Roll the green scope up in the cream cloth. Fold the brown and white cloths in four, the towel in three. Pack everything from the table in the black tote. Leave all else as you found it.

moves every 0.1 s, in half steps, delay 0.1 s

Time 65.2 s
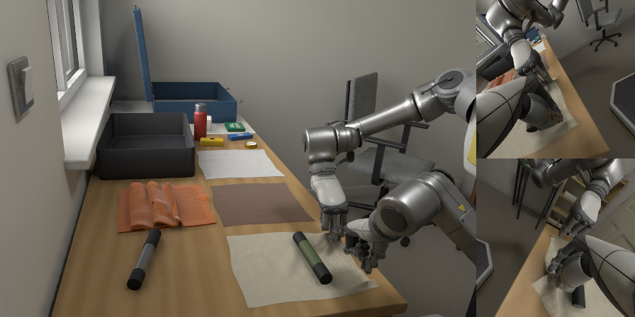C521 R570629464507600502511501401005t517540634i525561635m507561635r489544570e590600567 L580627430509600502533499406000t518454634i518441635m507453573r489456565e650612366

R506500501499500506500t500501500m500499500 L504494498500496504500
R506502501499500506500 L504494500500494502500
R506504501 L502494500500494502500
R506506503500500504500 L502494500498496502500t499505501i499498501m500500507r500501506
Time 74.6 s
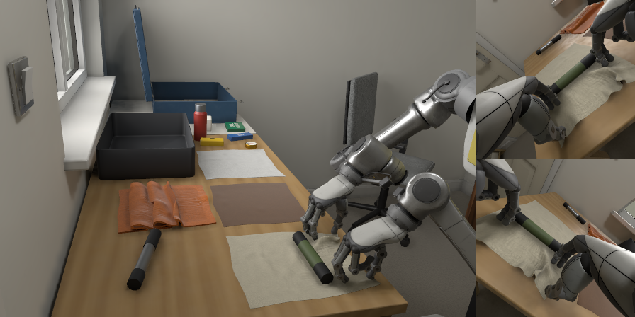C521 R567633473500600500405500469046t513520635i526582636m507582635r489544571e604619561 L576633431500600500599500513044t514480634i526419635m507419635r489456572e658630386

R502504500
R502504500 L502502500
R502504500
R502504500
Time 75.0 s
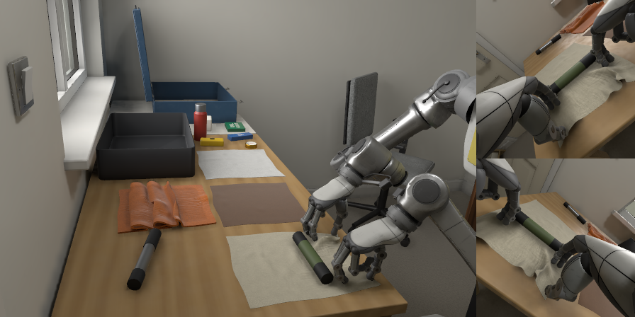C521 R567634473500600500405500469046t513520635i526582636m507582635r489544571e605620561 L576634431500600500599500513044t514480634i526419635m507419635r489456572e658630386

Rt500500499 L500502500
L500504500
L502504500
L502506500
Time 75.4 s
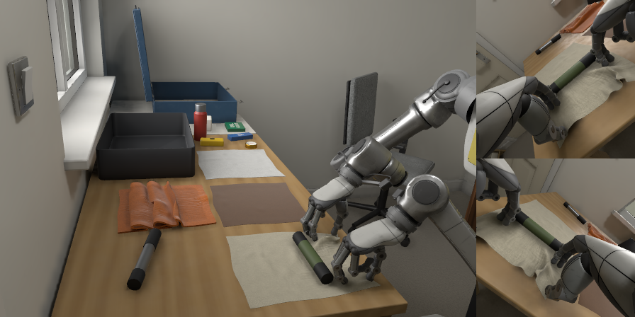C521 R567634473500600500405499469046t513519634i526582635m507582635r489544571e605620561 L576634431499600500599501513044t514480634i525419635m507419635r489456572e658630386

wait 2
R502504500 L502504500t500500501m500499501
Rt500500501
hold
Lm501499500
Lt500501500
hold
R502504500500502498500t500501500 L500504500500500498500t500500501
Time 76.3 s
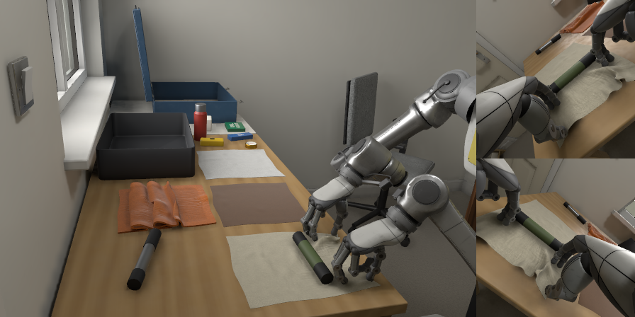C521 R567634473500600500405500469046t513520634i526582636m507582635r489544571e605620561 L576634431500600500599500513044t514479634i526419635m507419635r489456572e658630386

R500504500i500499500m500499500 Lt500498500i500501500m499501500
R498504500 L500506500t501492498i500504499m499504499r500500498
Rt500501500 L500506500t501483496i499508499m499508498r500500497
R498504502t501511498i499495499m500496499r500500499 L498504500t502480495i499510498m500510497r500500497
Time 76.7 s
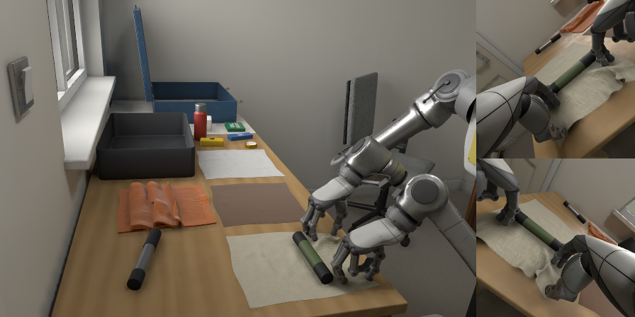C521 R566634473500600500405500470045t514520634i526581635m507581635r489544571e605620561 L576634431500600500599500513041t514477634i525420635m507420635r489456571e658630386

Rt502523495i499490498m500490497r500500497 Lt502477494i499513498m500511497r500500497
R498504502t503533490i498484496m499485495 L500504500t500486496r500500497
Rt503529489i499484496m499485495r500500497 L500502500t499495499m500504500r500500497
R500502500t500513496i499490499m500492499r500500497 L500502498t498505503i500501501m500501502r500499497
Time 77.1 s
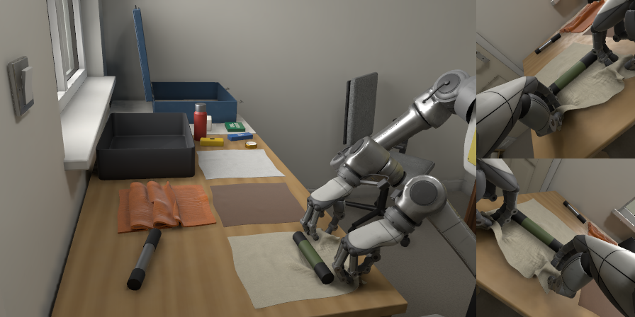C521 R566635473500600500405500470012t518542630i524571633m506571632r489544569e605620561 L575635431500600500599500513003t519452628i524433633m506433631r489456567e658630386

R498502500t497498503i500497501m500498502r500500497 L500502498t497507503i500499501m500499502r500500499
R498504500t497494504i500499501m500501502r500500497 L500504498t497510504i501497502m500498502r500500503
R498506500t497493503i501501500m500502501r500500499 L498504500t497513504i501494502m500495502r500501506
R498506502t497491503i501503502m500503502r500500503 L498504500i501495502m500497502r500500506
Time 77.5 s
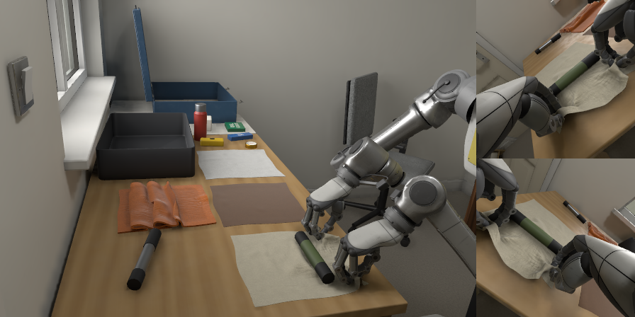C521 R565635473500600500405500470000t519548629i524563633m506564632r489544565e605620561 L575635431500600500599500513008t517459631i525435633m506433633r489456566e658630386

R498504502t497486504i501507503m501506503r500500506 L498506500t498510502i501494502m500496502
R498506500i501507503m501504503r500500506 L498506498i501495502
R496508500t498489503i501508503m501504503 L498504498t499502501i500497501m500499501
Rt499492502i501506502m500503502 Lt500502501i500498501
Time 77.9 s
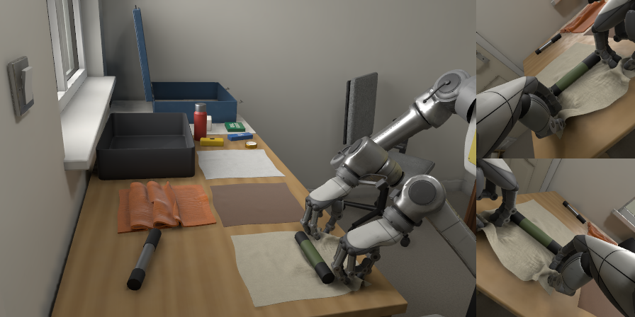C521 R565634473500600499405500470013t517538633i525565634m507567634r489544570e604619561 L574634431500600500599500513019t516467634i525432635m506431635r489456571e657630386

R498508502t499495501i501503501m500502501 L496506500
R498510502t499496501i501503501 Lt501491498i500504499m500504499r500500498
R498508502t500499500i500501500m500500501 L496504498t502480494i499509498m500509497r500500497
R498508502t501508498i500498499m500497499r500500498 Lt503470488i498514495m500513494r500500497
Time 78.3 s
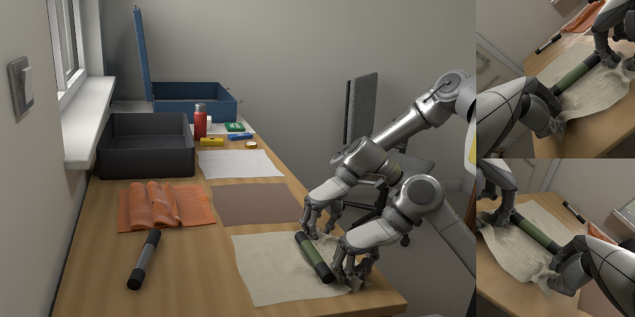C521 R564634473500600499405500470017t516534634i525567635m507568635r489544571e604619561 L574634431500600500599499513020t516468634i525432635m506431635r489456571e657630387

R498508502t502520494i499492498m499492497r500500497 L498502500t503472487i498514495m499514494r500500497
R498508502t503531487i498486495m499487494r500500497 L498500500t501481491m499508496r500500497
R498504502t503531484i497485494m499485493r500500497 L498500500t502477488i498513495m500508496r500500497
R500504502t502526486i498486494r500500497 L498502500t502478489i498514495m500508497r500499497
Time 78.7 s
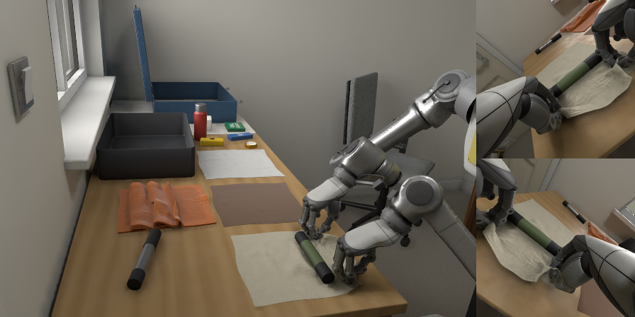C521 R563635473500600500405500470000t518547630i525561633m506560632r489544568e604619561 L573634430500600500599500513000t519452630i525438633m506442631r489456567e657630386

R498506502t503526486m500489495r500500497 L498502500t502477488i498515494m500509496r500499497
Rt503527485i498484494m500489495r500501497 L498502500t502477489i498515495r500499497
R498506500t503528485i497483494m499488494r500501497 L498502500t502475487i497517494m500511495r500499497
R498506500t503528485r500501497 L498502500t502475487
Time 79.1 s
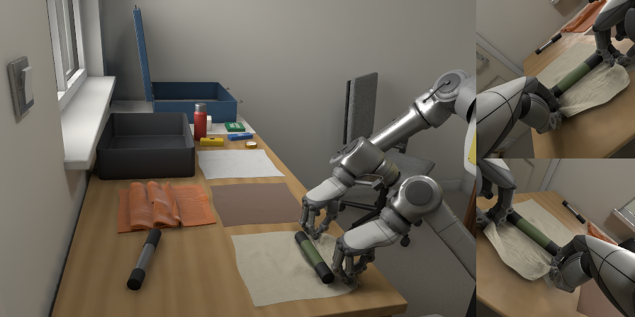C521 R562635474500600500405500470000t519549630i526560633m506557632r489544564e604619561 L573634430500600500599500513000t519451630i525438634m507442632r489455562e656629386

R498508500t503529484m500487493r500501497 L496504498t503471484i496519493m498513494r500499498
R498508500t503529484i494483493m501490495 Lt504469483i497519492m498513493
Rt503529484r500501499 L498504498t504469482i497520491
R498508500t503529483i495482492 Lt504468482m500512493
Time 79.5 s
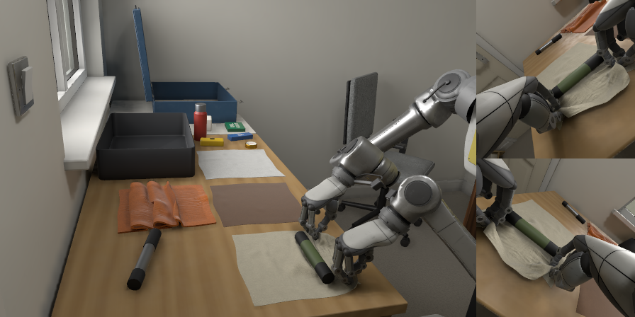C521 R562635474500600499405500470000t519550630i527560634m504552630r489546561e604619561 L572634430500600500599500513000t518452631i525439635m505445632r489454560e656629386

R500508502t503528483i497479491m502493496 L500502502t504468482
Rt503528483 Lt504468482
Rt503528484i493480492 Lt504468482m497514492
Rt503527484i489483493m502493496 L502504500t504468482i494520491
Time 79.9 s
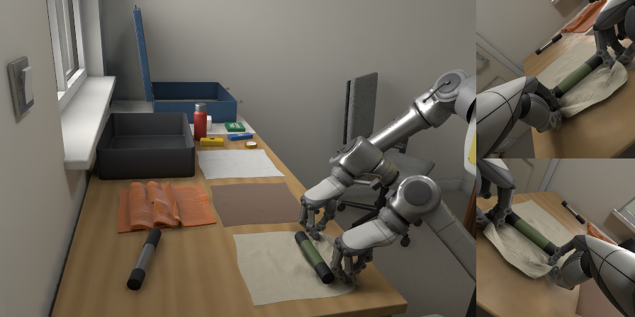C521 R561634474500600499405500470000t519553629i532559634m504549629r489546561e604619561 L572634430500600500599500513000t519451631i528439635m509443632r489454560e656629386

Rt503526484 Lt504468482
Rt502525484i492477490m501494497 Lt503470482m501513493
R500510504502500498500t502525485i495475489 Lt503473483i489519492
Rt503525484m500493496 Lt503474483
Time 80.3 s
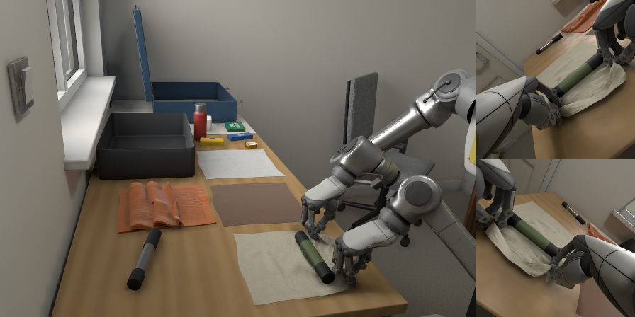C521 R562634473500600499405500470000t520556629i528564636m505548629r489546561e604619561 L572634430500600500599500513000t520445629i533441634m505447631r489454560e656629386

Rt503525485 Lt503474484m499513494
Rt502525485 Lt503474484i493525489m499513494
Rt502525484i493475489m499491495 Lt503474484
Rt502525484 Lt503474484
